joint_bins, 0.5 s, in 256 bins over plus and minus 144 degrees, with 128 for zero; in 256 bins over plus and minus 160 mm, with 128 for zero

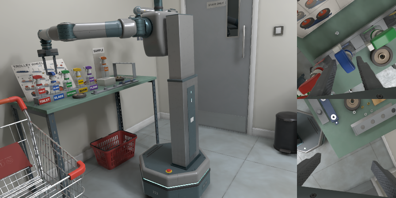R joints 122 58 -102 113 -69 97 3, 512 -328 1217, 0 0 -100, 79 -61 0, 125. L joints 89 66 -88 80 -91 91 168, 613 570 1036, 0 0 -100, -44 -90 0, 50. Torso joints 777. Base. Camera -887 1410 1222, 59 -76 -26, -80 -60 -8

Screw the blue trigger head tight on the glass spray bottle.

128 128 128 128 128 128 128 250 128 128 128 128 128 128 125 0 128 128 128 128
